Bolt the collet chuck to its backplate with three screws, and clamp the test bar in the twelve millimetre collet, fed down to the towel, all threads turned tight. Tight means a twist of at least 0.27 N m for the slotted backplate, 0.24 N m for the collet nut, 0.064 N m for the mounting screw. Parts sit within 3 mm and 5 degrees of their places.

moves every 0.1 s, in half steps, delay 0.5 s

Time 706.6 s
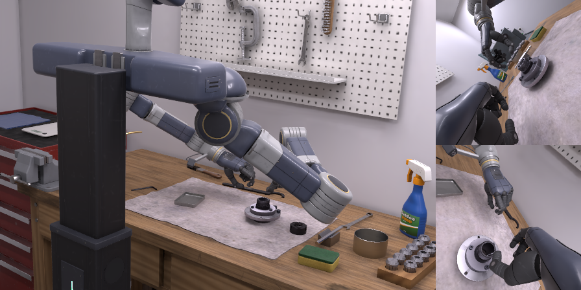C514 R552645659500600506499494600014t552550607i516601618m504558611r490540588l481539570e566611555 L531657699551586499433541562008t517469606i518436607m507456574r490460566l479461559e425583704

Rt487471515i491430526m500411501r504429510l506464515
Rt476459508i495424513m502412467r507407475l515428499
Rt468457495i499450501m503448453r506432450l516433469
Rt477471493m502484470r503476456l505461458
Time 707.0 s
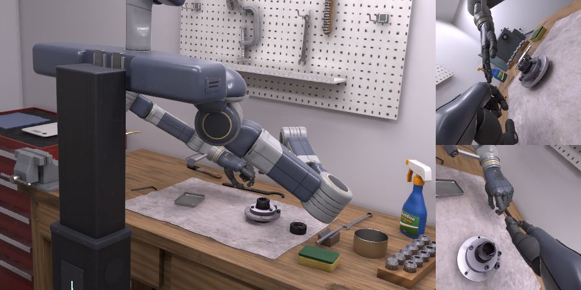C514 R552645659500600505498495600029t561602573i526641599m504650605r483640602l460617591e566611555 L531657699551586499433541562008t517469606i518436607m507456574r490460566l479461559e425583704

Rt488487495m501497491l505491472
Rt496497498i500498499m500499494r500500494l503500490
R496500502500496500500t498497499i501495499l501500496
R492504512498474501500t498497499
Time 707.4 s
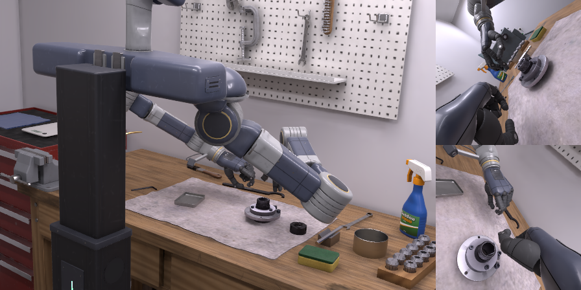C514 R552645659500600505498495600000t540567588i516562628m505551597r488549598l473560598e566611555 L531657699551586499433541562008t517469606i518436607m507456574r490460566l479461559e425583704

R486506525497448499500
R483508533499438498500i500499500
R482510535499436498500
R482510535497436499500
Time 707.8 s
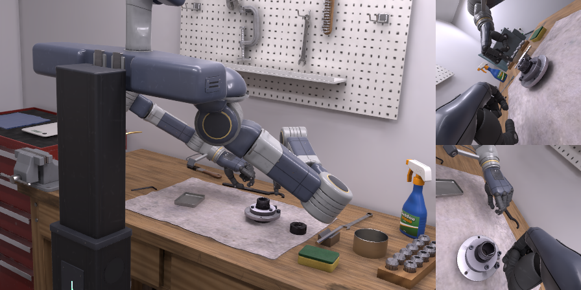C514 R552645659500600505498495600000t523547581i517552626m506544578r490540567l477538561e566611555 L531657699551586499433541562008t517469606i518436607m507456574r490460566l479461559e425583704

R483510533497436499500
R486516525499436498500
R492522516499436498500e493484574
R497524508499436498500e491482573
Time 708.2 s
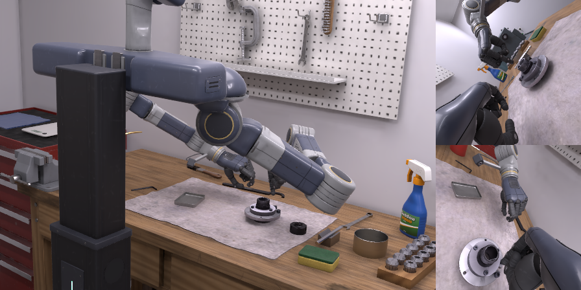C514 R549647665499600503461496592000t521544580i517548625m506543575r490540566l478538559e570606566 L532657699551586499433541562008t517469606i518436607m507456574r490460566l479461559e425583704

R497520503501440497500e488484565
R497510499501464497500
R499502498499488498500
hold
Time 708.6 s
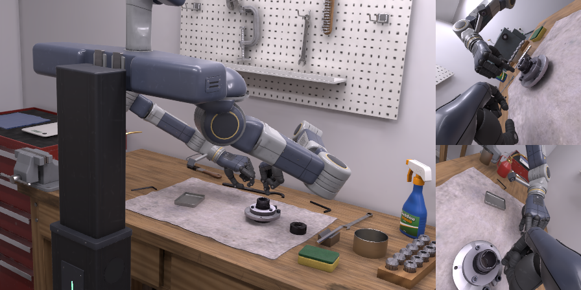C514 R546650671499600501426498567000t521544580i517548624m506543575r490540566l478538559e569604579 L531657699551586499433541562008t517469606i518436607m507456574r490460566l479461559e425583704

hold
hold
hold
R499506498
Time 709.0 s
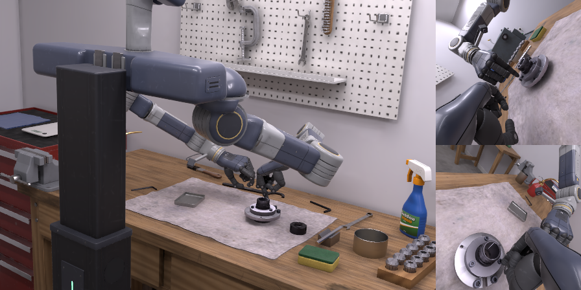C514 R546654673499600500406499533000t521544580i517548624m506543575r490540566l478538559e568601591 L531657699551586499433541562008t517469606i518436607m507456574r490460566l479461559e425583704

R499510498
R499510498
R499508498
R498512494
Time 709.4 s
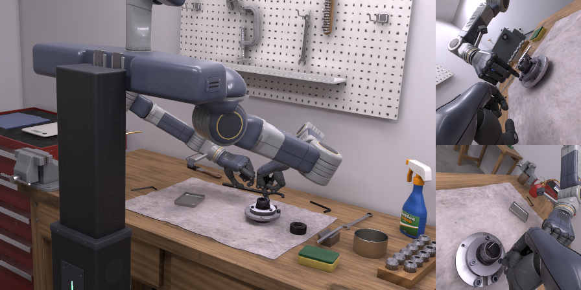C514 R546654673500600500405500532000t521544580i517548624m506543575r490540566l478538559e568601592 L531657699551586499433541562008t517469606i518436607m507456574r490460566l479461559e425583704

R495516493499508498500
R496518491499546498500i499503501
R499518487499586498500i499504501e508532415
R498516486498598501500
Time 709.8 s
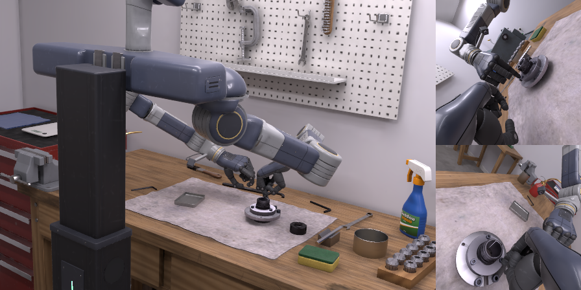C514 R546656673500600500405500532000t521544580i518547624m506543575r490540566l478538559e567601592 L531657699551586499433541562008t517469606i518436607m507456574r490460566l479461559e425583704

R497516486498594501500i499505502e489540431
R496516491498590501500i499506502e477548449
R494516491498586501500e474546467
R494516491498586501500
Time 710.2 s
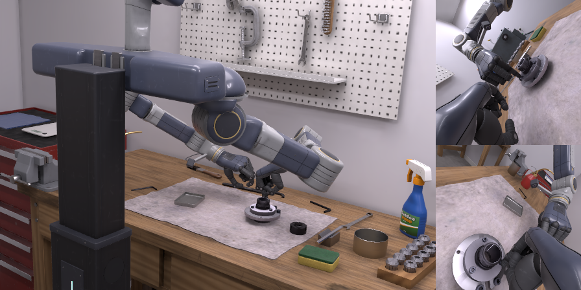C514 R545656673501600501416500554000t521544580i518544623m506543575r490540566l478538559e568604587 L531657699551586499433541562008t517469606i518436607m507456574r490460566l479461559e425583704

R493516492498590501500i499506502
R491518495498596501500i499507502
R492518497496602502500
R492518497496610502500i499507502e451534572
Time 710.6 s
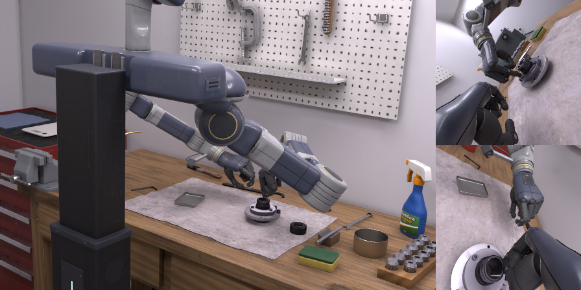C514 R545656672501600501479500598000t521544580i517546624m506543575r490540566l478538559e566613570 L531657699551586499433541562008t517469606i518436607m507456574r490460566l479461559e426583704

R493518499498614501500i498508503e454520588
R493518499498616501500i499503501e452510599
R493516499498598501500i499508502e456502587
R493516499498554501500i499507502
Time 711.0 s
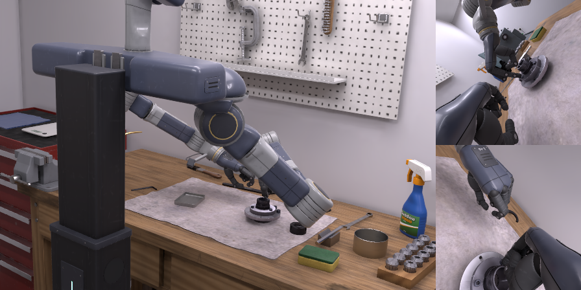C514 R545656671501600501539499592000t521544580i517548624m506543575r490540566l478538559e559621572 L531657699551586499433541562008t517469606i518436607m507456574r490460566l479461559e426583704

Ri498509502
Ri500501501
Ri500500501
R495510498i500499500
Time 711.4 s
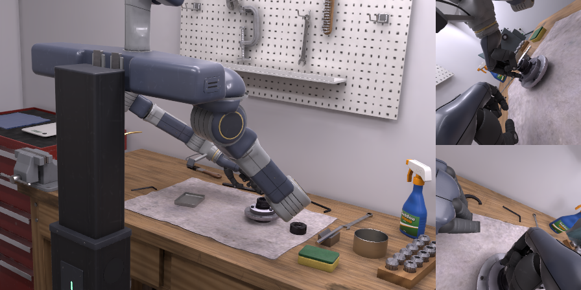C514 R544656671500600501595500532000t521544580i517547624m506543575r490540566l478538559e550625590 L531657699551586499433541562008t517469606i518436607m507456574r490460566l479461559e426583704

R493498499
R494488500498484501500i500499499
R497488499500446500500i500501500
R502494495500414500500i500499500e538500424
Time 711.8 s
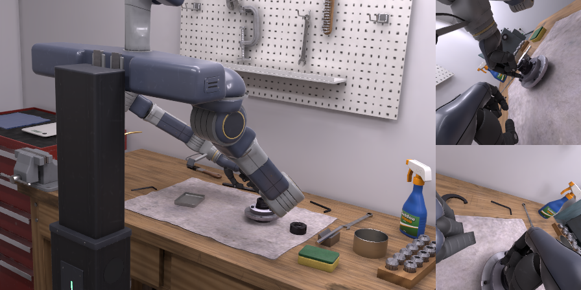C514 R544656671500600501598500518000t521544580i517548624m506543575r490540566l478538559e547625596 L531657699551586499433541562008t517469606i518436607m507456574r490460566l479461559e426583704

R501498493500400500500i500500501
R501498493501398502500i500500501e540486417
R503498497501400502500
R504498498503400501500
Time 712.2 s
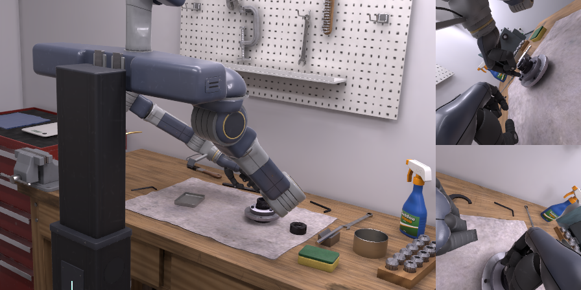C514 R544654672500600499596500528000t521544580i517547623m506543575r490540566l478538559e547625596 L531657699551586499433541562008t517469606i518436607m507456574r490460566l479461559e425583704

R504500498501404502500e543456461
R504498498501408502500
R504496500503408501500
R505498502501408502500
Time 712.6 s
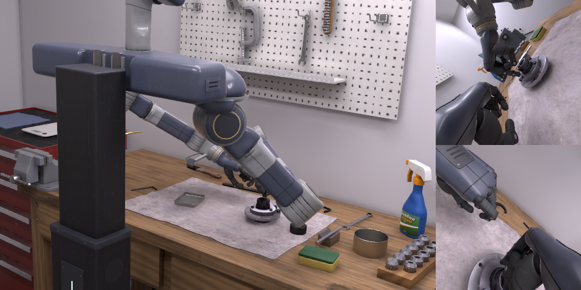C514 R544654671500600498551501586000t521544580i517548624m506543575r490540566l478538559e555624579 L531657699551586499433541562008t517469606i518436607m507456574r490460566l479461559e425583704

R503498503501408502500
R502498506501406502500
R500498506501402502500
R500496506501402502500
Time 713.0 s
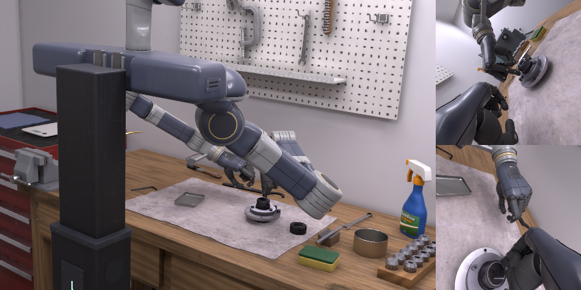C514 R545654671501600499481501598000t521544580i518547624m506543575r490540566l478538559e564615571 L531657699551586499433541562008t517469606i518436607m507456574r490460566l479461559e425583704

R498496505502434499500
R496498502502474499500
hold
R500498496
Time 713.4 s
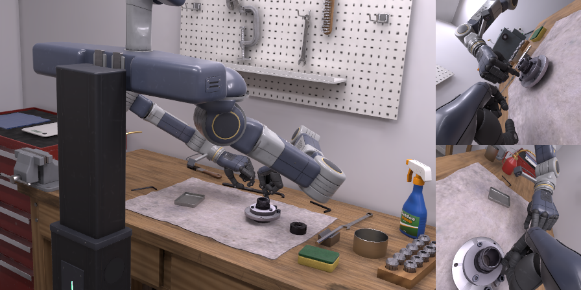C514 R546654672501600499422501562000t521544580i518547624m506543575r490540566l478538559e567608580 L532657699551586499433541562008t517469606i518436607m507456574r490460566l479461559e425583704

hold
hold
R500500500
R500500500
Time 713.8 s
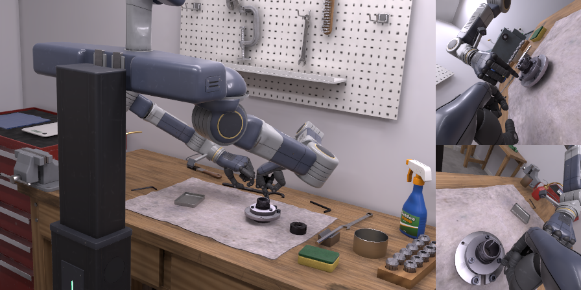C514 R546654673500600500404500527000t521544580i518547624m506543575r490540566l478538559e566603593 L531657699551586499433541562008t517469606i518436607m507456574r490460566l479461559e425583704

R499500498
hold
hold
R497504497e502494504
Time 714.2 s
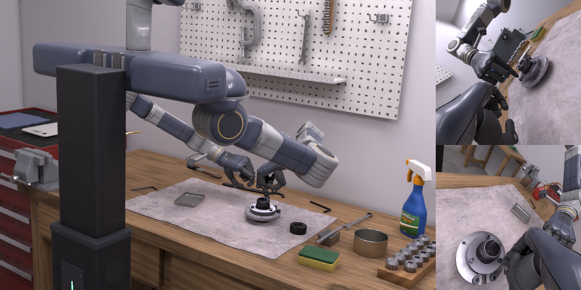C514 R546654673500600500404500527000t521544580i518547624m506543575r490540566l478538559e566603594 L531657699551586499433541562008t517469606i518436607m507456574r490460566l479461559e425583704

R496510495
R498510494
R498508496
R498512494
R497516493498508501500i499503501
R497516488497548499500i499503501
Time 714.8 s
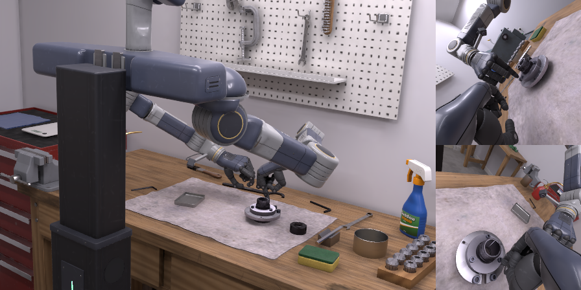C514 R546655673500600500404500527000t521544580i518547624m506543575r490540566l478538559e566603594 L531657699551586499433541562008t517469606i518436607m507456574r490460566l479461559e425583704

R498516486497590499500e506542409
R498516486498602501500i499505502e501540407
R497516488498598501500i499506502e493534425
R496516491498594501500i499506502e488530444
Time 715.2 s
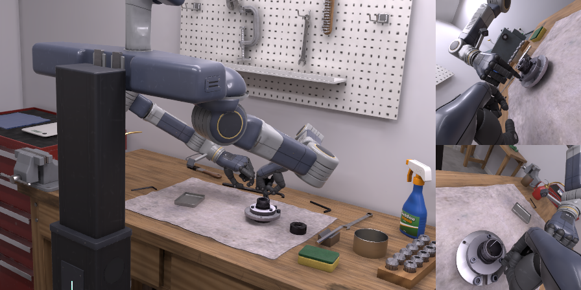C514 R546656673500600501404500527000t521544580i518545624m506543575r490540566l478538559e566603593 L531657699551586499433541562008t517469606i518436607m507456574r490460566l479461559e425583704

R495516493498590501500
R493516494498588501500i499505502
R493516494498592501500
R494516496498596501500i499505502
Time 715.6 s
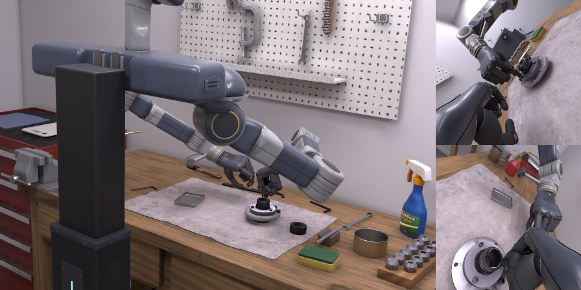C514 R545656672501600500439500579000t521544580i518546624m506543575r490540566l478538559e567610575 L531657699551586499433541562008t517469606i518436607m507456574r490460566l479461559e425583704

R492516497498602501500
R492516497498610501500e451538570
R493516499498614501500i499503501e452522589
R493518499498616501500e450508600
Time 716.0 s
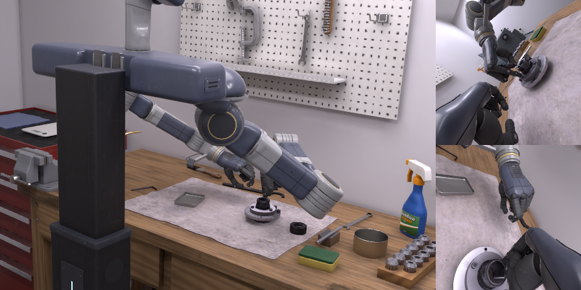C514 R545656671500600500494500600000t521544580i517547624m506543575r490540566l478538559e564615570 L531657699551586499433541562008t517469606i518436607m507456574r490460566l479461559e426583704

R493516499498592501500e460500581
R493516499498544501500i499506502
R495516498i499506502
hold
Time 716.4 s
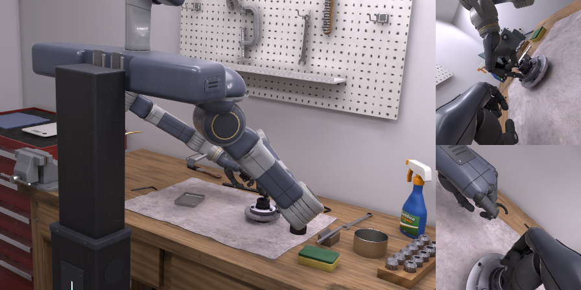C514 R545656671500600501565499576000t521544580i517547624m506543575r490540566l478538559e554625579 L531657699551586499433541562008t517469606i518436607m507456574r490460566l479461559e426583704

hold
R495502498 L496498502
R495486498496494502500 L493498505
R499464498498464501500 L486496508
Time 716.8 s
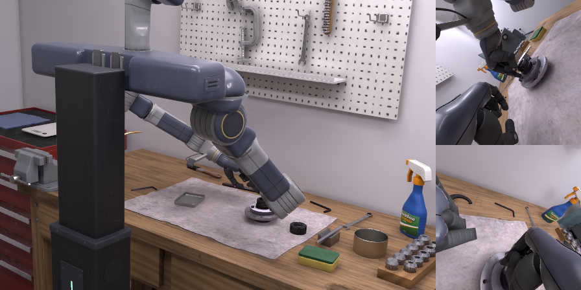C514 R544656672501600501597499524000t521544580i517547624m506543575r490540566l478538559e547625594 L531657699551586499433541562008t517469606i518436607m507456574r490460566l479461559e426583704

R503448497501430502500i500499500e541486453 L480492508
R501456493503414501500i501496499e545486436 L477492507
R501472493502410499500e539488432 L479492506
R503480497500410500500i500497499e535484436 L483494507
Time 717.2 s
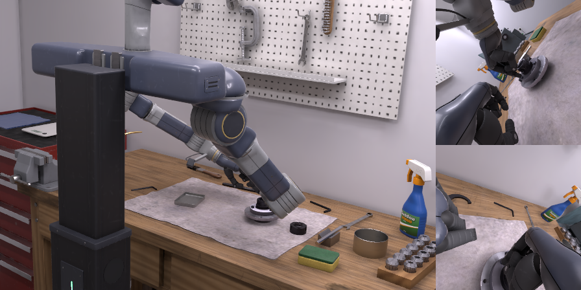C514 R544655671500600500597500524000t521544580i517549625m506543575r490540566l478538559e547625595 L531657699551586499433541562008t517469606i518436607m507456574r490460566l479461559e425583704

R504482498500412500500e532476446 L490498506
R502484499501412502500
R502484499501418502500 L497500499
R503488501503450501500
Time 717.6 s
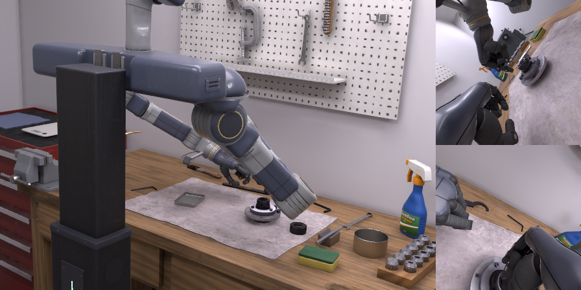C514 R544647671500600500578500563000t521544580i517551625m506543575r490540566l478538559e554623587 L527656702551586499433541562008t517469606i518436607m507456574r490460566l479461559e422582704

R502494499503482501500
hold
hold
hold
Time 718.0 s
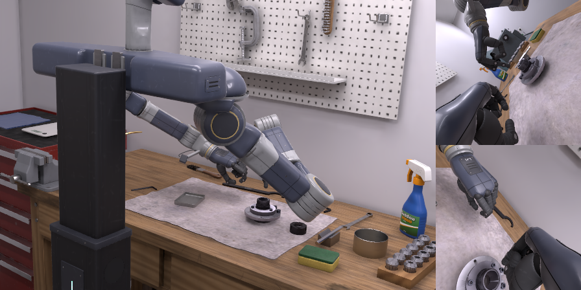C514 R544643671500600499520501598000t521544580i517548624m506543575r490540566l478538559e561618575 L525655703551586499433541562008t517469606i518436607m507456574r490460566l479461559e420581704

hold
hold
L501500497
hold
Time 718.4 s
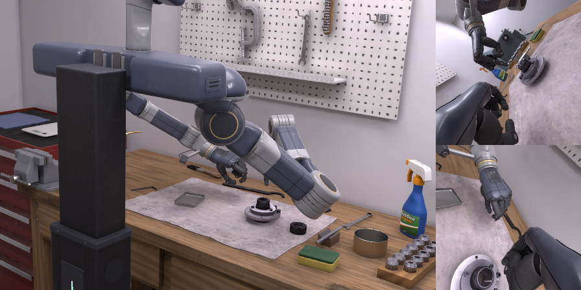C514 R545642671500600500497500600000t521544580i517548624m506543575r490540566l478538559e563616573 L525655703551586499433541562008t517469606i518436607m507456574r490460566l479461559e420581704

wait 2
Rt500501502i500503501
Rt499498518i498517504
Rt497481538i498538504
Rt495458539i498547499l501501500
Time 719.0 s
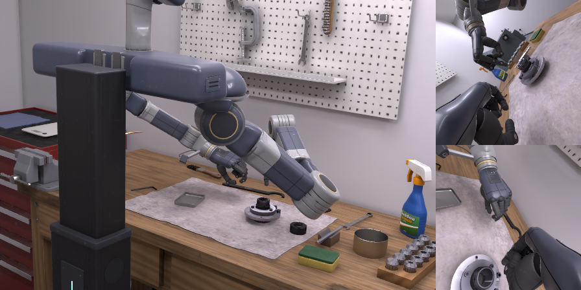C514 R545642671500600500498500600000t521544580i517548624m506543575r490540566l478538559e563616573 L525655703551586499433541562008t517469606i518436607m507456574r490460566l479461559e420581704

Rt496449523i500539495
hold
Rt499483498
Rt499494498
hold
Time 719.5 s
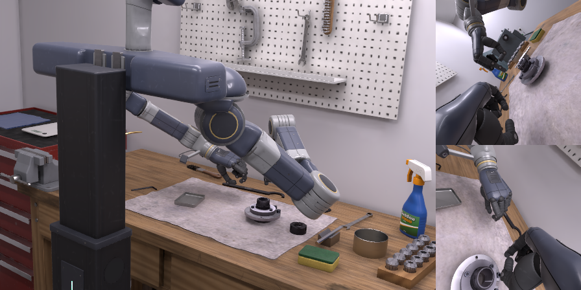C514 R545642671500600500498500600022t518526618i515583629m506543575r490540566l478539559e563616573 L525655703551586499433541562008t517469606i518436607m507456574r490460566l479461559e420581704

Rt500507501i500497500
R499500498500496500500t500517501i500489500
R497500499500490500500t500516501
R499500498500480500500t500512500i500493499
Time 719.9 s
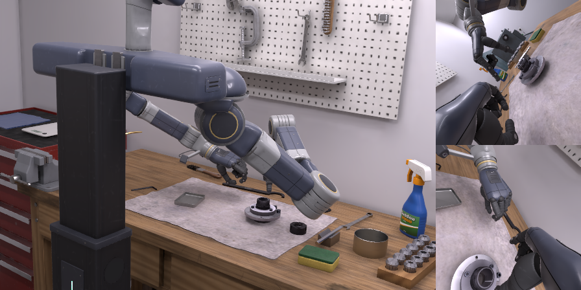C514 R545642671500600500498500600067t515490624i515601625m506543575r490540566l478539559e563616573 L525655703551586499433541562008t517469606i518436607m507456574r490460566l479461559e420581704

R499502498500472500500t500513500i500491499
R499502498500466500500t500514500i500488500
R497502499500462500500t500512500i500488500
R497502499500462500500t500509500i500488500e512482513
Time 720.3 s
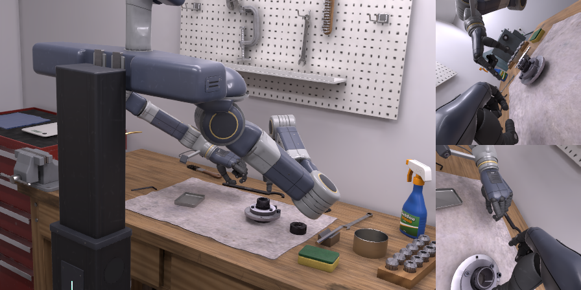C514 R545642671500600500495500600052t515501624i515592627m506543575r490540566l478539559e563616573 L525655703551586499433541562008t517469606i518436607m507456574r490460566l479461559e420581704

R497504499500464500500t500508500i500488500
R497504499500462500500t500509500i500488500
R497502499500462500500t500500499i500498500
R499502498500462500500t501510497i501489497m500500498r500500499l501500499
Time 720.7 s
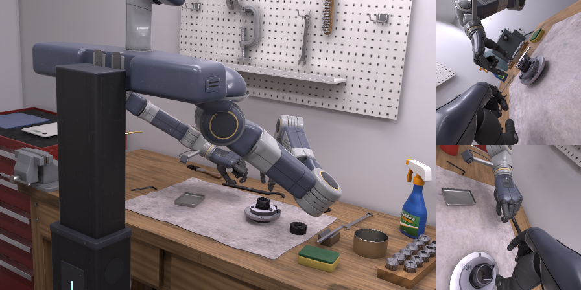C514 R545643671500600500469500595027t515518624i515579625m506543575r490540566l478539559e565614574 L525655703551586499433541562008t517469606i518436607m507456574r490460566l479461559e420581704

R497504499500462500500t500502500i500496500m500501500r501500500l501500500
R497504499500462500500r500500501
R497502499500464500500t499500501m500500501r500500501l500500501
R497502499500464500500t500510498i501490497m500500499r500500499l500500499
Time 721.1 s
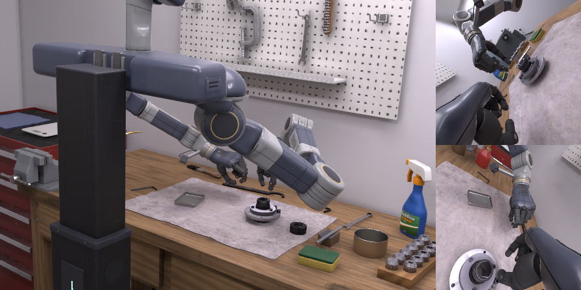C514 R545644671500600500446500584012t515527625i515566626m506543575r490540566l478539559e566611576 L525655703551586499433541562008t517469606i518436607m507456574r490460566l479461559e420581704

R499504498500462500500t502523492i503477491m500500497r500500497l500500497
R499504498500462500500t500499501i499503501m500500501r499500500l500500501e502478536
R497502499500462500500i498511503m500500501r500500501l500500502
R497502499500462500500l500500502
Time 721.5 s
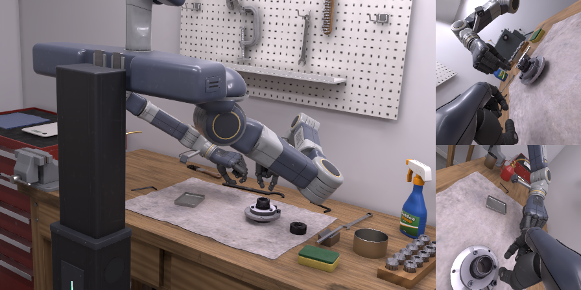C514 R544645672500600500424500565008t515529624i516562626m506544574r490540566l479539559e566609581 L525655703551586499433541562008t517469606i518436607m507456574r490460566l479461559e420581704

R497502499500462500500
R497504499499462498500
R497502499499464498500
R498502496500464500500
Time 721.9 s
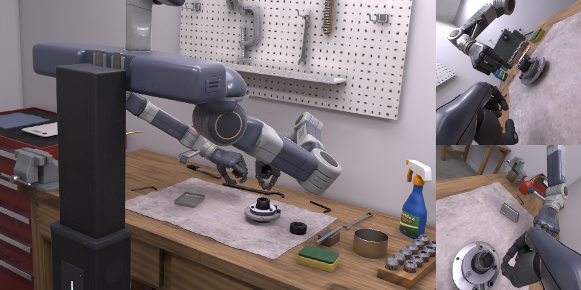C514 R544645672500600500409500541000t515537623i516555624m506544574r490540565l479539559e566606588 L525655703551586499433541562008t517469606i518436607m507456574r490460566l479461559e420581704

R499502498500462500500
R497504499500464500500
R497502499500470500500e489478532
R498500496500478500500
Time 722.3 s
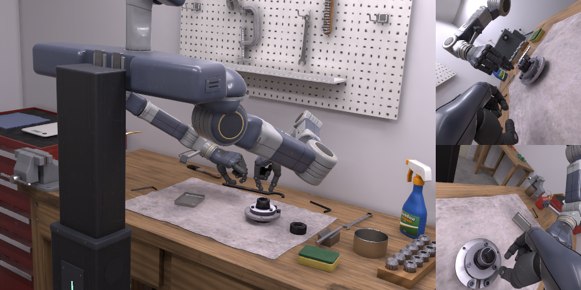C514 R544646672500600500401500513006t515532625i515562625m506544574r490540566l478539560e565602596 L525655703551586499433541562008t517469606i518436607m507456574r490460566l479461559e420581704

R498500496500486500500
hold
hold
hold
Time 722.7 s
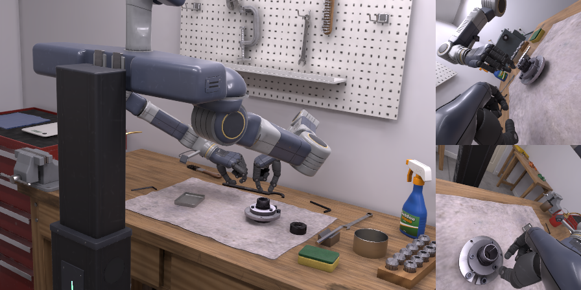C514 R544647672500600500401500485006t515532625i515562625m506544574r490540566l478539560e562599604 L525655703551586499433541562008t517469606i518436607m507456574r490460566l479461559e420581704

hold
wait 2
R498498496
hold
hold
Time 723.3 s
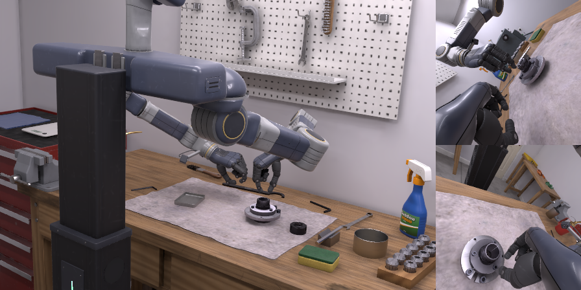C514 R544647672500600500403500477006t515532625i515562625m506544574r490540566l478539560e562596607 L525655703551586499433541562008t517469606i518436607m507456574r490460566l479461559e420581704

R499506498
R501516497
R501526497 L499498498
R500532496
R498530496
R498524496
R499516498501500497500
R499510498
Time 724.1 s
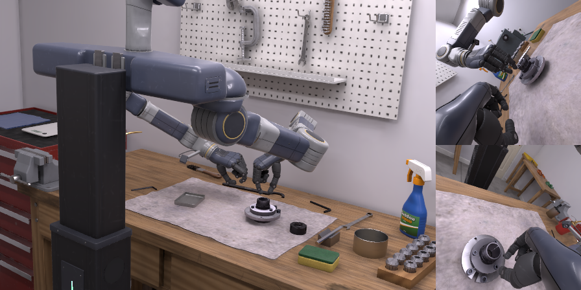C514 R544649672500600500403500477006t515532625i515562625m506544574r490540566l478539560e561597607 L525655703551586499433541562008t517469606i518436607m507456574r490460566l479461559e420581704

hold
hold
Rt500506500i500498501
Rt500507500i500497501
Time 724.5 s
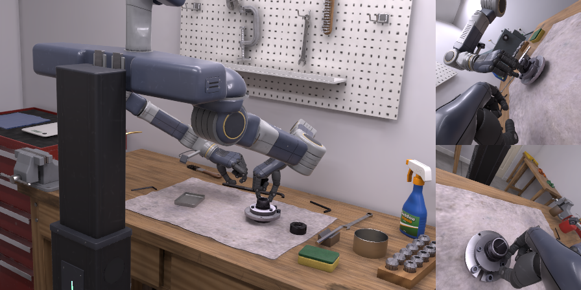C514 R544656672500600500403500477006t515532625i515562625m506544574r490540566l478539560e560600607 L525655703551586499433541562008t517469606i518436607m507456574r490460566l479461559e420581704

Ri500496501
Rt500501499i501493499
Ri501492499
Rt501506499i501493499
